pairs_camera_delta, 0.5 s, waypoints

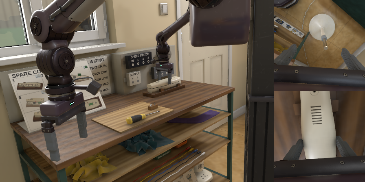R 181 -65 1589, 7 96 28, -65 -17 74, 78. L -166 131 608, 9 96 26, -33 27 -90, 110. Base. Camera 1182, -8 -96 -26

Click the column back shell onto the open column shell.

R: position x=+1 y=+3 z=+2 rotation rx=-1.2 ry=+0.3 rz=-0.9 grip=-10 | L: position x=+0 y=+0 z=+0 rotation rx=+0.0 ry=+0.0 rz=+0.0 | base forward=+0 left=+0 turn_left=+0.0
